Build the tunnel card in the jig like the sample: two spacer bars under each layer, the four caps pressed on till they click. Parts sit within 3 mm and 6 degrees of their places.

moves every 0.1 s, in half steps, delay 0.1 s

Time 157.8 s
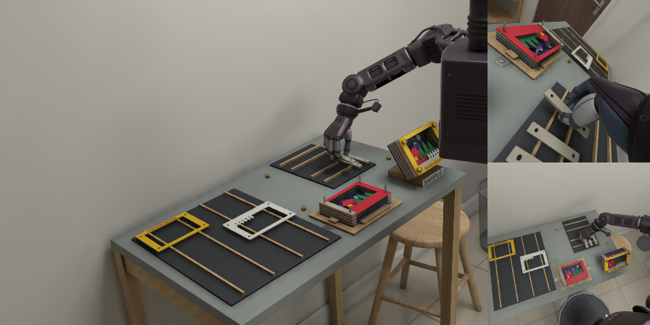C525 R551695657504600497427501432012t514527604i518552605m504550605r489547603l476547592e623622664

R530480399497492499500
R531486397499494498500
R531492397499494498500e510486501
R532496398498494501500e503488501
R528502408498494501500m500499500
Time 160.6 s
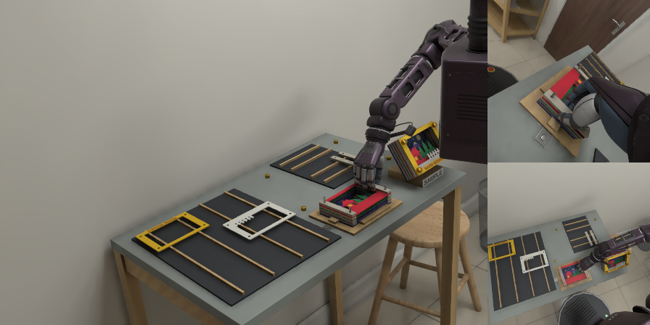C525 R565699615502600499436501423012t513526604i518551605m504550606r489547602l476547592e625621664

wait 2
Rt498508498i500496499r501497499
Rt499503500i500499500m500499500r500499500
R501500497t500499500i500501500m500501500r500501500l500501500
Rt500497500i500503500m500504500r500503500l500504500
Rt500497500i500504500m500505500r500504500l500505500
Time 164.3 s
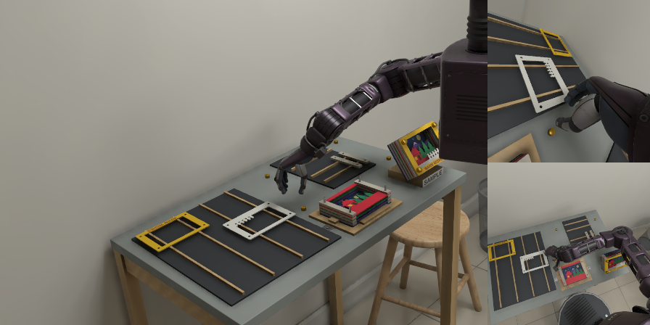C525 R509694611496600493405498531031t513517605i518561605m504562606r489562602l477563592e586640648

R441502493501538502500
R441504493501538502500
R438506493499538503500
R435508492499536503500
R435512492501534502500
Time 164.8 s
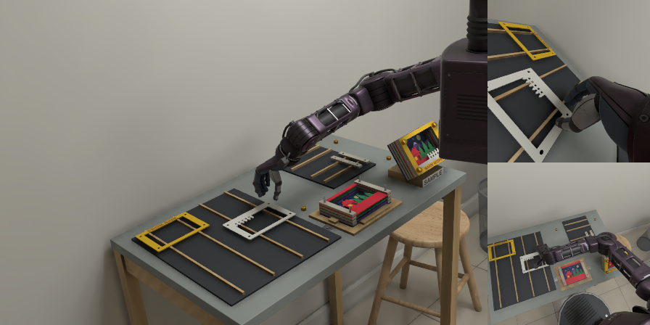C525 R493696610492600495422497562032t513517605i518561605m504562606r489562602l477563592e572643635

R441516490501532502500
R464512492501520502500
R488504496501508502500
hold
hold
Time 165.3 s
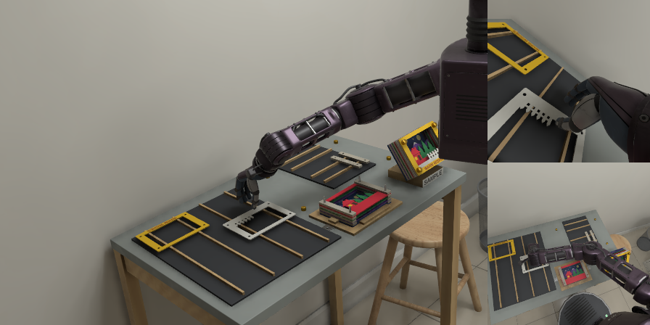C525 R481699609491600497437497578032t513517605i518561605m504562606r489562602l477563592e562644620

hold
hold
hold
R502498499
hold
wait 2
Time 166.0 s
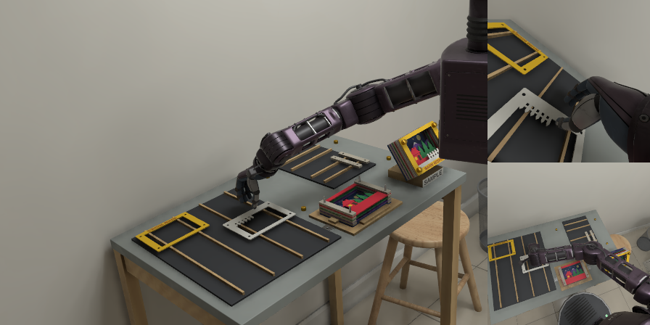C525 R481699609490599497437496578032t513517605i518561605m504562606r489562602l477563592e562644620

R503514498
R503530498
R503536498501500502500
R501530497e499508491
R502518499
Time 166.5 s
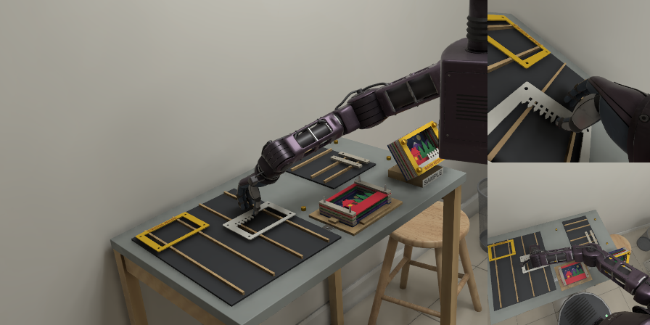C525 R482705609490599497437496578032t513517605i518561605m504562606r489562602l477563592e563647618

hold
hold
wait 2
Rt500507500i500495500m500494500r501495500l500497500
hold
Rt500507500i500495500m500494500l500497500
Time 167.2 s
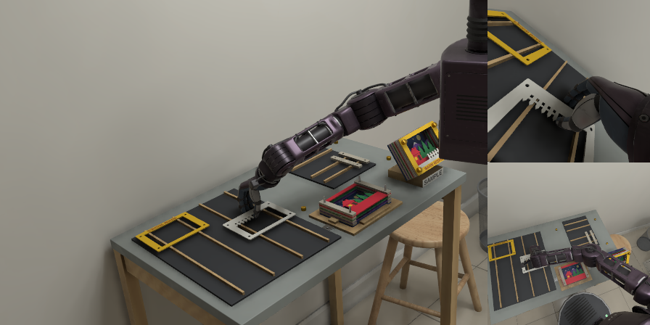C525 R482706609490599497437496578026t513520605i518559605m504559606r490560602l477562592e563647618

Rt500506500i500495500m500494500r500496500l500496500
Rt500501499i500495500m500499499r500496500l500496500
Rt500503499i500499500m500498499r500493500l500492500
Rt500509498i500498499m500498499r500494500l500493500
Rt501514496i500496498m500496499r500499500
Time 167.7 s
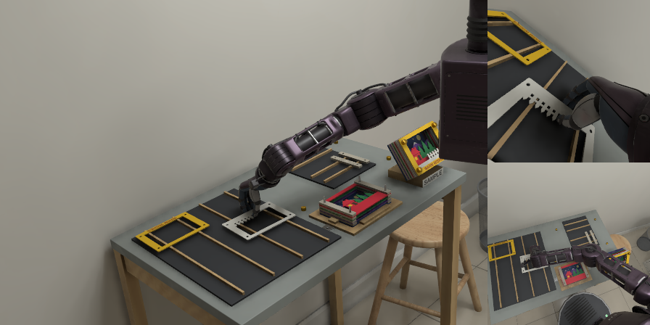C525 R482706609490599497437496578020t513523605i518555606m504555605r490553602l477554592e563647618

R501496497t501515496i500494498r500499500
R501480497t500514496i500493498r500498499
R501462497m500496498
R502448499
R502444499
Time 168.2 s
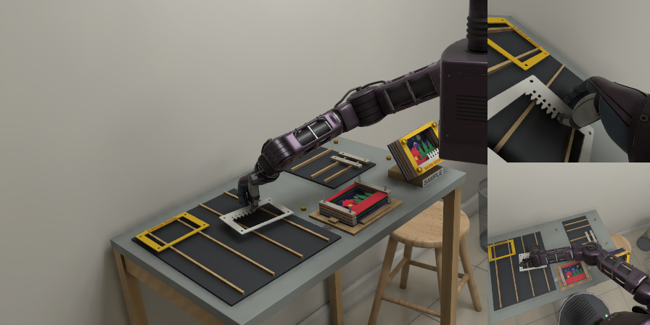C525 R482701609489599497437495578017t514525605i518555605m504554605r489553602l477551592e562645619

R502460499
R501484497
hold
hold
R514492496500484500500
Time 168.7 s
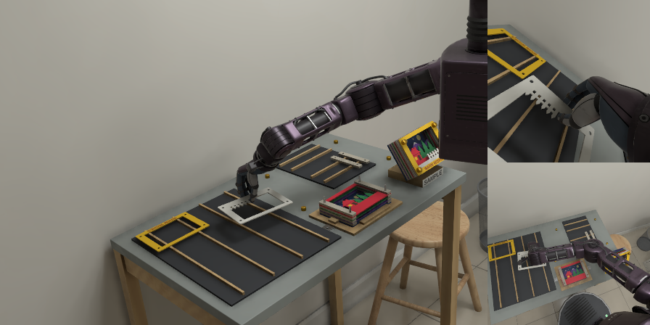C525 R482695609490599497437496578017t514525605i518555605m503554605r489553602l477551592e562642622

R529486493500468500500
R537486495500462500500e535490558
R537490495500462500500
R535494492500460500500
R534496490500460500500t498513496i499493498m500496499
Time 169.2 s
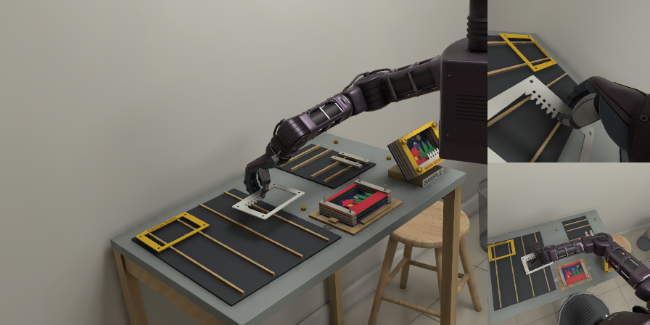C525 R489692608490599495418495557017t514525605i518555605m503554605r489553602l477551592e569641632

R533496493500460500500
R533494493500462500500
R531494492500462500500
R531496492500462500500e527482530
R531496492500460500500
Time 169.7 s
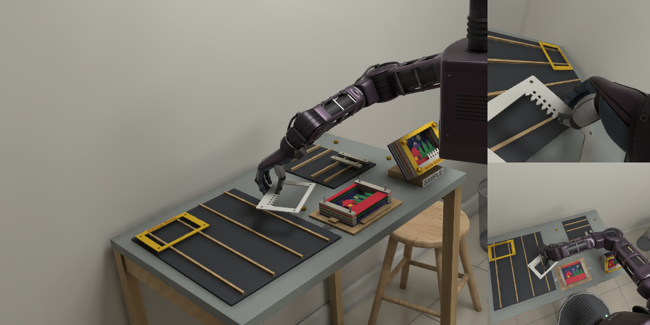C525 R498691606493599492403495524017t513525605i517555605m503554605r489553602l477551592e578639642

R529496493500460500500
R529498493500462500500
R529498493500462500500
R528496491500462500500
R529496493500460500500
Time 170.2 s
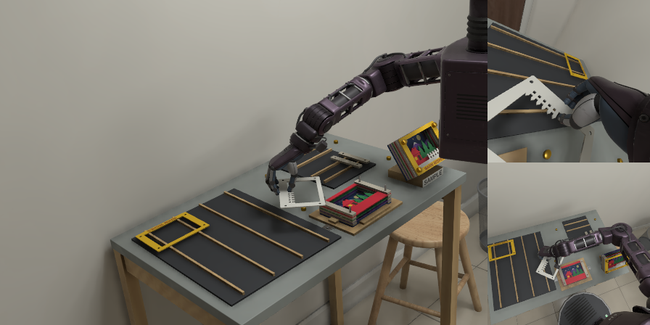C525 R506690604496599490401494488017t513525605i517555605m503554605r489553602l477551592e584635649

R529496493500460500500
R529498493500462500500
R526498493500462500500
R526498493500460500500
R526496493500460500500
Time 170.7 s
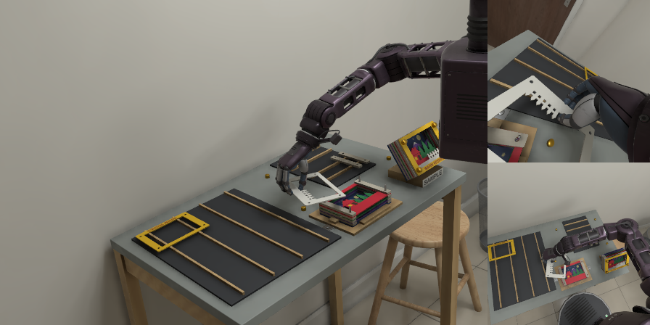C525 R513690603499599489411494454017t513525605i517555605m503554605r489553602l477551592e587629653

R528498491500462500500
R528498491500460500500
R529498493500460500500
R529496493500460500500e503506501
R528498491500460500500
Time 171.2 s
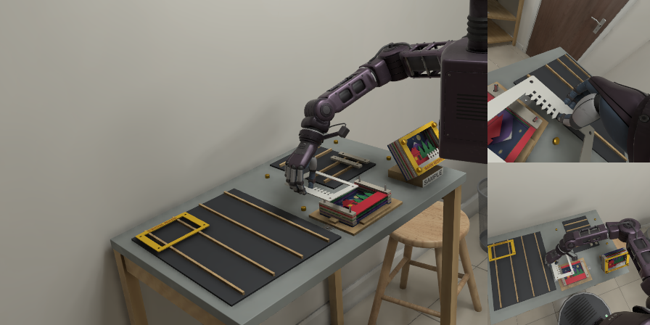C525 R520690602503599489433494426017t513525605i517555605m503554605r489553602l477551592e590629654

R526498493501460502500
R528498491501460502500
R529498493500462500500
R526498493500462500500
R526498493500460500500
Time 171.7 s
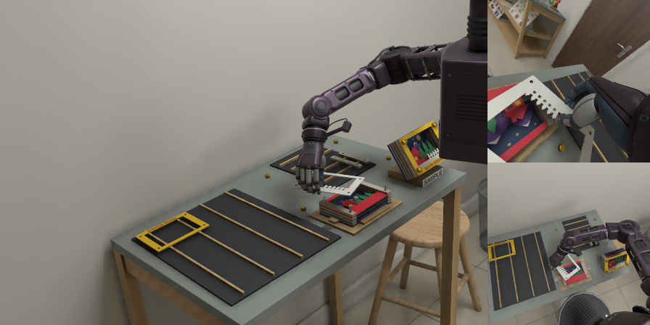C525 R528689600505599491463493407017t513525605i517555605m503554605r489553602l477551592e590632653

R528498491500460500500
R530498490500462500500e490496495
R531498492502462499500
R529498493502460499500
R529500493500460500500
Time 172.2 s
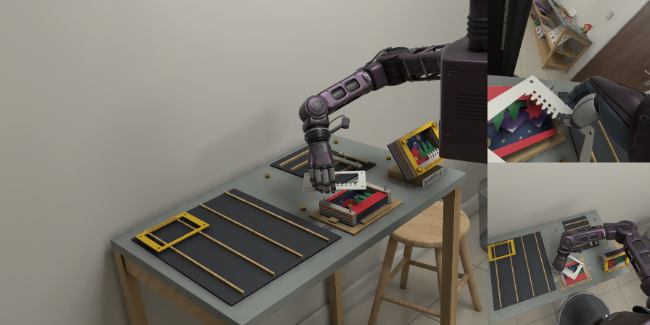C525 R535689599508599493498493400017t513525605i517555605m503554605r489553602l477551592e588632652

R530500490500462500500e487496494
R531500489500462500500e482480495
R532498491500462500500e478466495
R532498491500460500500e477464494
R532500491499460498500e475464490
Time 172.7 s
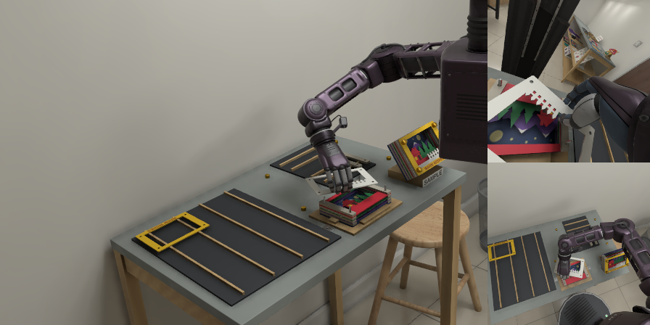C525 R543689597510599496533493406017t513525605i517555605m503554605r489553602l477551592e584629650

R532500491499462498500e476466489
R535502492500462500500e475464487
R537504490500462500500e477470486
R535508492500462500500e475472483
R532510491502464499500t499512497i500494499r501497499e476484482
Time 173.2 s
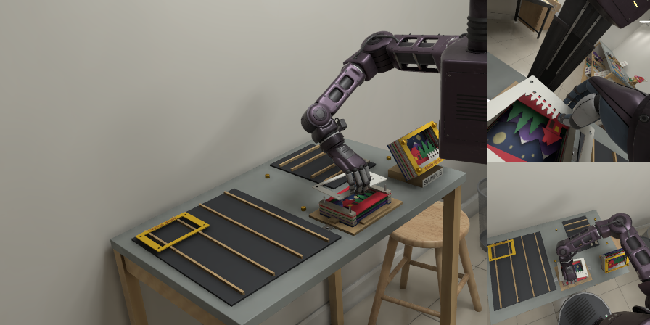C525 R552690596511599499564492423017t513525605i517555605m503554605r489553602l477551592e577620648

R520508494502476499500e485494488
hold
hold
hold
R502506496502502499500
R503512498503504498500
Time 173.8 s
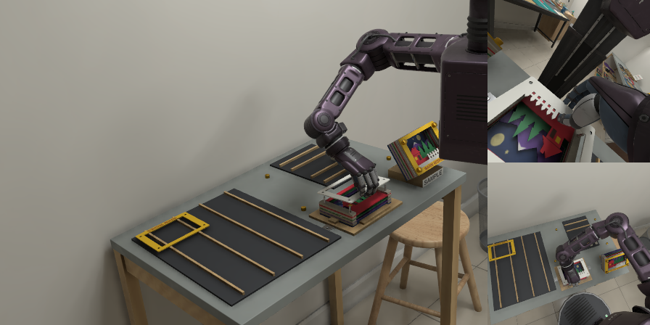C525 R556691595511599501574492433018t512524605i517555605m503554605r490553602l477551592e574617645

R503514498503504498500
R501512497
hold
hold
hold
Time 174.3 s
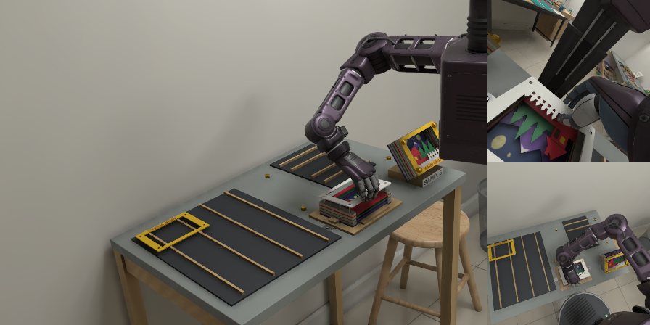C525 R556694595513599502573492432018t512524605i517555605m503554605r490553602l477551592e574619645

R501504497
R501508497
R501518497505500504500
R500526496508500509500
R500518496
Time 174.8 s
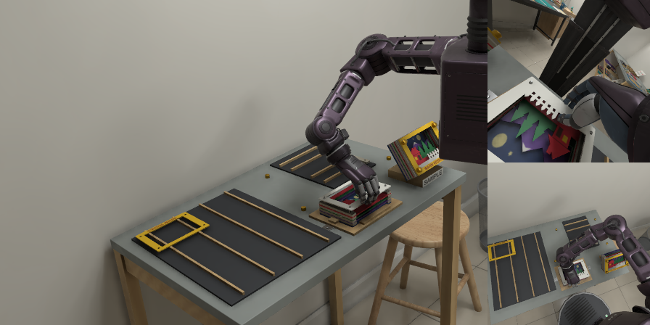C525 R556697595511599504573495431018t512524605i517555605m503554605r490553602l477551592e574620644

R501506497
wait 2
R501500497t499507498i500497499m500498499r500499499
Rt501500500i500499500m500499500r500499500
Rt500498500i500502500m500502500r500502500l500502500
Rt500496500i500504500m500505500r500504500l500505500
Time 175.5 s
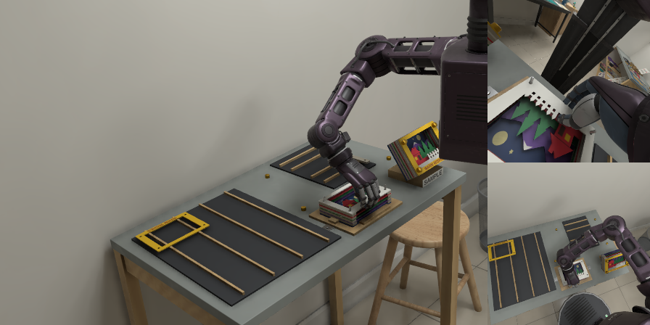C525 R556699595509599506573498431019t513523605i517556606m503554605r490553602l477551592e573621644

Rt499492500i500508500m500509500r500509500l501509500
Rt500494500i500506500m500506500l500509500
Rt500497500i500502500l500508500
hold
hold
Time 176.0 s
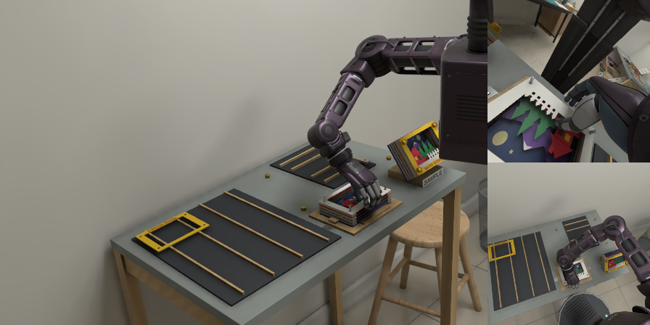C525 R556699595509599506573498431033t512516605i517562606m503562605r490562602l477563592e573621644

hold
R501486497
R501464497
R501460497e499466503
R501478497e497478499
R501494497502500499500e500496500
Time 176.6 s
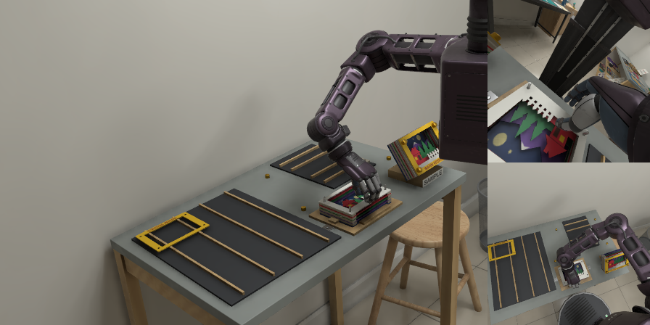C525 R556693595508599506573498431033t512516605i517562606m503562605r490562602l477564592e574617645

hold
hold
hold
R500488522500514500500t500506500i500495500m500495500r500495500l500497500
R500480548501528502500
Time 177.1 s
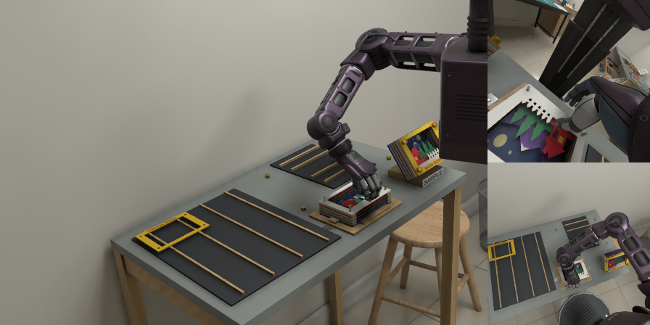C525 R556693595509599506573498431033t512516605i517562606m503562605r490562602l477564592e574617645

R501482564499534503500t500504499i500498500m500498500l500496500
R499488565498538501500t500507498i500497499m500499499l500497500
R500492562500538500500t500501500i500499500m500498500e555490533
R499494560501538502500e552488528
R499496558501538502500
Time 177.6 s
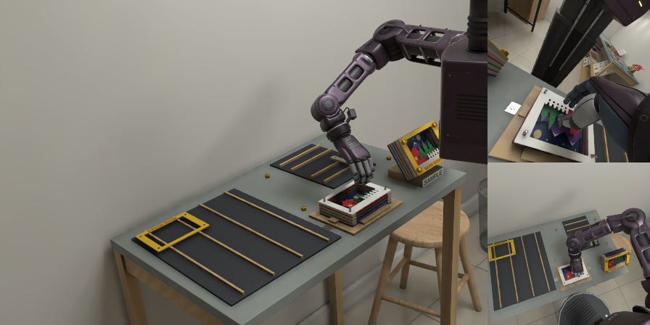C525 R556689611509600503549498413020t513524604i517556605m503557605r490557602l477559592e588614655

R501498557501538502500
R501498557501538502500
R500498555501538502500
R499500553500538500500
R499500553500538500500
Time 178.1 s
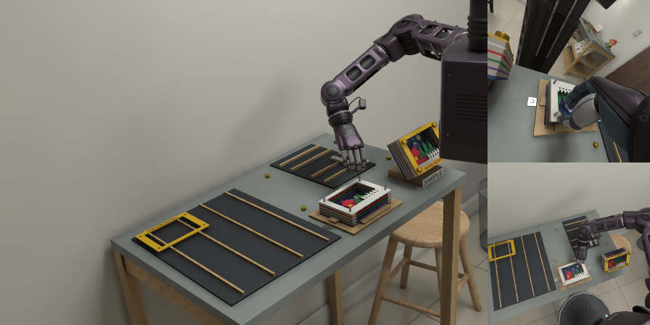C525 R556688626508600500516499401021t512522605i517556606m503556605r490557602l477559592e602614661

R500500552501538502500e538496511
R502500554501538502500
R500500555503538501500
R499500553503538501500
R499502553501538502500e538514504
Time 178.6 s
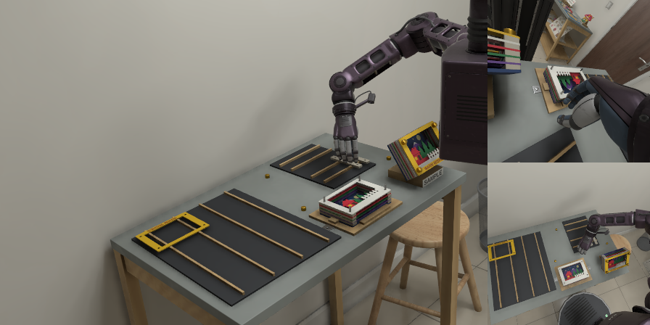C525 R556689641507600497480499402021t512522605i517556606m503556605r490557602l477559592e612614663

R501504557501538502500
R502508558501538502500
R499510558503538501500
R499514558503538501500
R499518558503538501500
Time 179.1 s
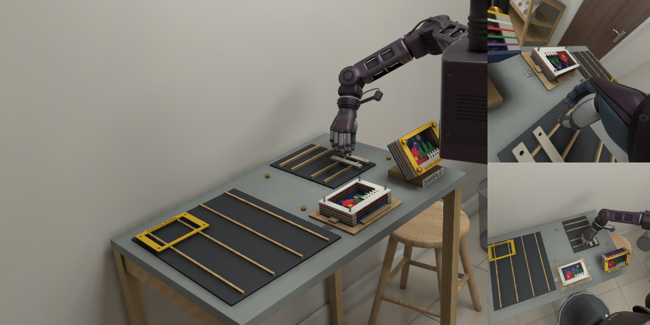C525 R556690657505600496448499415021t512522605i517556606m503556605r490557602l477559592e620617664

R500532552501536502500
R501540542501532502500
R501530523503522501500
hold
hold
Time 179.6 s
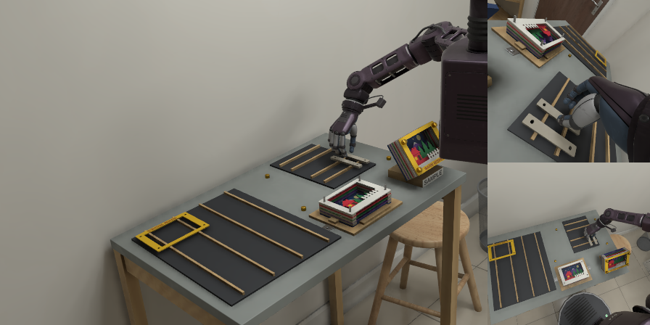C525 R556698669503600496425500434021t512522605i517556606m503556605r490557602l477559592e621622664

hold
R501514497
R501530497
R501536497
R501528497
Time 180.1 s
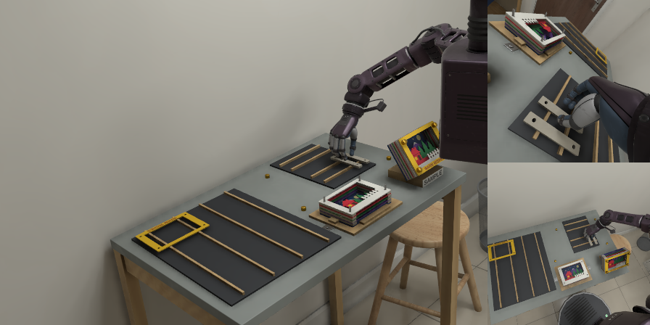C525 R556701669503600496425500434021t512522605i517556606m503556605r490557602l477559592e621624664

R501516497
hold
hold
hold
Rt500506500i500494500m500495500r500495500l500495500
hold
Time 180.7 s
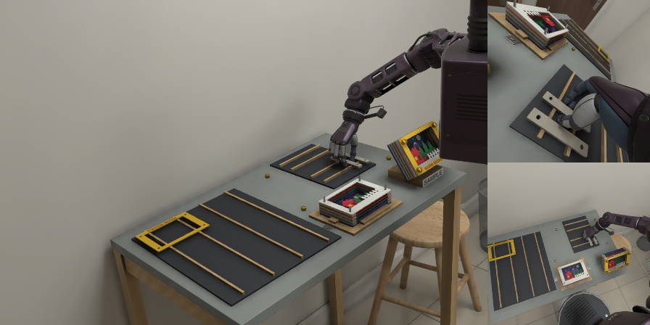C525 R556706669503600496425500434021t512523605i517556606m503556605r490557602l477559592e619626663

Rt500506500i500494500m500495500r500495500l500494500
Rt500501500i500498500m500497500r500495500l500494500
Rt501507498i500496499m500499499r500493500l500494500
Rt501512496i500495498m500498499
Rt501514496i500494498m500498499r500499499
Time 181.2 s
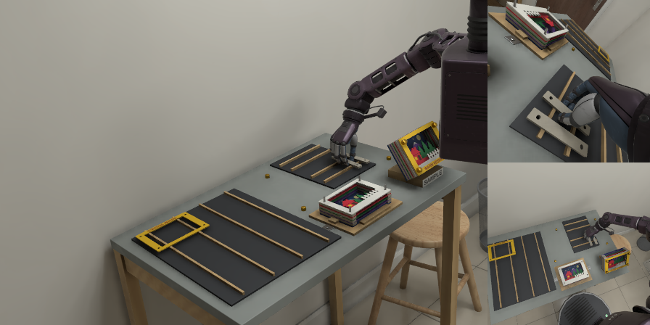C525 R556705669503600496425500434013t513526605i517552606m503551605r490549603l477549592e619626663

Ri500493497r500498499
R498482494498498501500t499511496i500492497
R496454483r500499499
R492440458500498500500r500498499
R485444426
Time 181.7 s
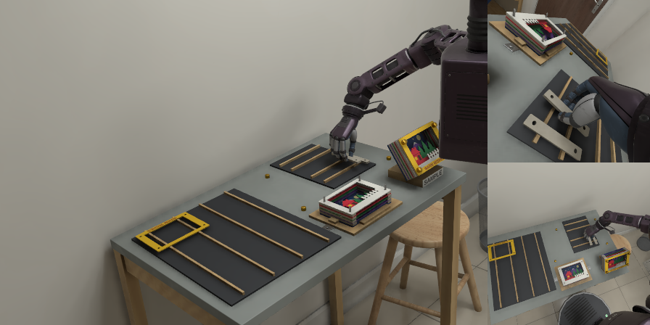C525 R555700667503600496425499433012t513527605i518552605m503551605r489549602l477548592e621624664

R477458403500496500500
R475472392500494500500e487474501
R474480390500494500500
R474486390500496500500
R476490389499496498500
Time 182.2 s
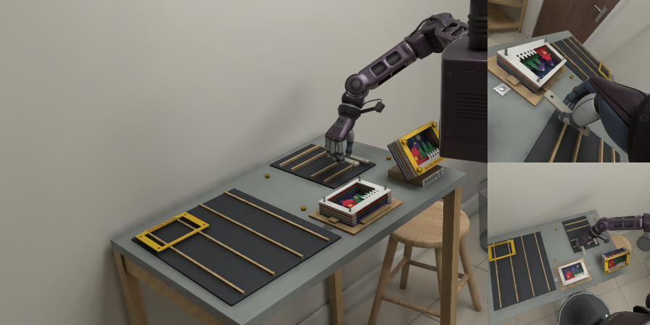C525 R549691641503600497428500431012t513527604i518552605m503551605r489549602l477548592e621616664

R476492389499494498500
R476494389498494501500
R476496389498496501500e437498488
R475496388500496500500e430504484
R476498389500496500500
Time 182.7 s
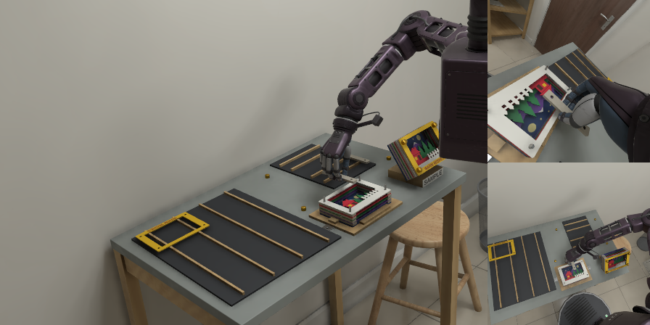C525 R543690613504600497431500427012t513527604i518552605m503551605r489549602l477548592e606612662

R477504398500496500500
R482512414
R488512441498498501500t498511497i499493498e467536483
R495506474
hold
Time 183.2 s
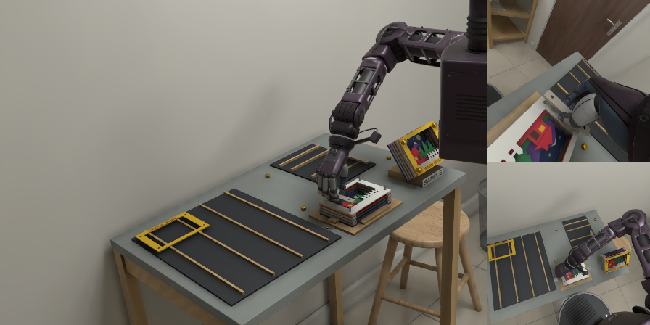C525 R538692591504600496434500425012t513527605i517552605m503551605r489549602l477548592e589617655

hold
hold
R502508496503504501500
R502514496505508504500
R503514498
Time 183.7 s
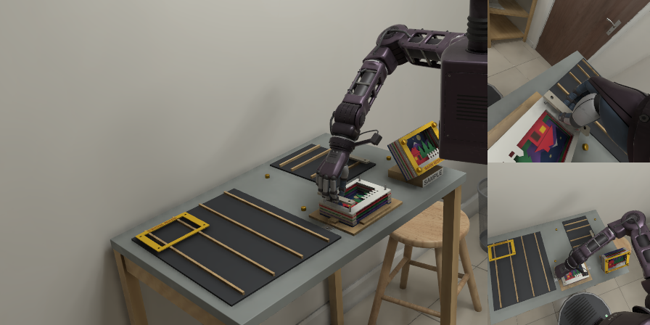C525 R538693591503600497432500426012t512527605i517551605m503551605r489549602l477548592e590618655

R502512499
hold
hold
hold
R499508498
R499516498
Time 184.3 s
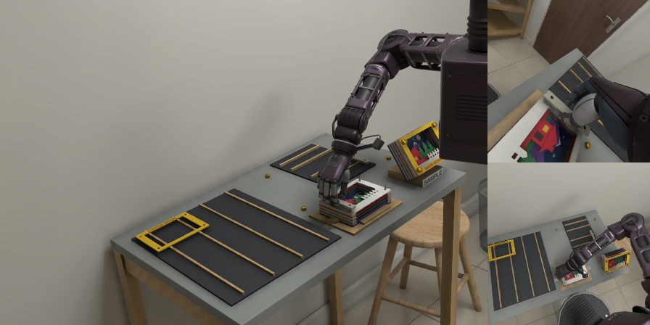C525 R538695591502600498431500427012t512527605i517551605m503551605r489549602l477548592e590622656

R501512497
R501504497
hold
hold
Rt500506498i500497499m500499499r500499499
Rt500501500i500499500m500499500r500499500
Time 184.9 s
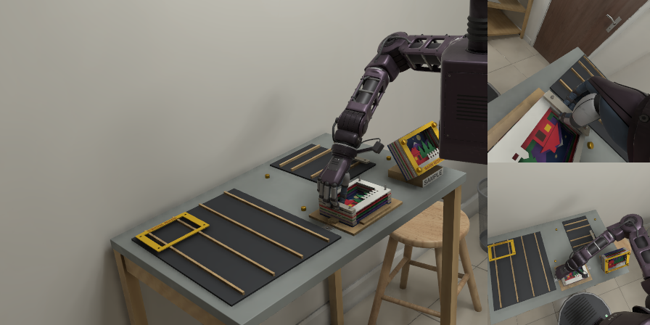C525 R538697591502600498431500427012t512527605i517551605m503551605r489549602l477548592e590623655

Rt500498500i500502500m500502500r500502500l500502500
Rt500496500i500504500m500505500r500505500l500505500
Rt500496500i500504500m500505500l500505500
Rr500506500l500506500
Rt500499500l500507500
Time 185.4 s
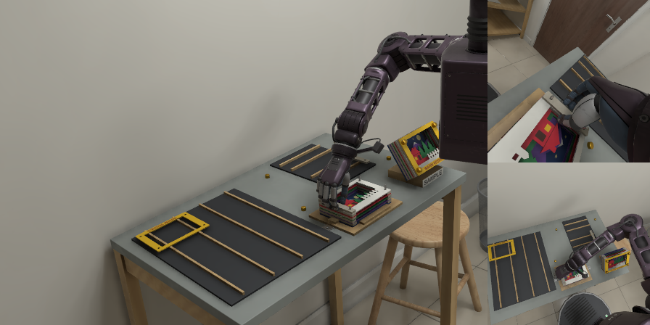C525 R538697591502600498431500427021t512522605i517556606m503556605r489554602l477552592e590623655

Rr500502500
R502488503
R504466514i501500500
R512460537500502500500t500501500
R521472570
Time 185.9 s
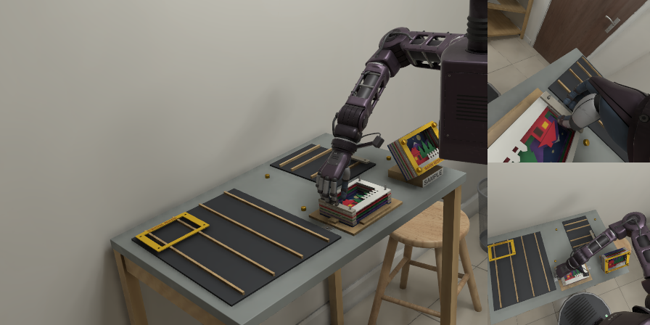C525 R539693594502600498431500428022t512522605i518556606m503556605r489557602l477559592e591621656

R527490590499504498500
R527498597e578490525
R528502599
R530504597502502499500
R529506596502504499500
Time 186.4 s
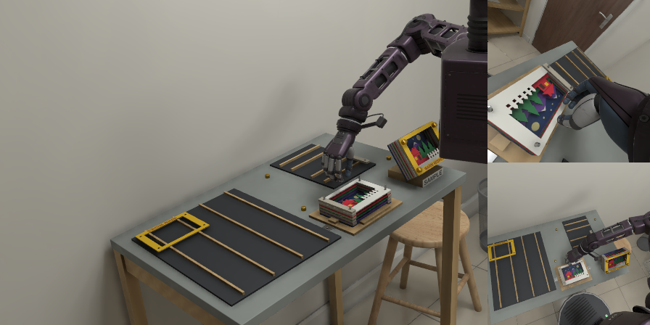C525 R546691618502600497429500429021t512523605i518556606m503556605r489557602l477559592e609615663

R530506597499504498500
R530508597
R527508597500502500500
R527506597e531508499
R526506595502504499500e519504500
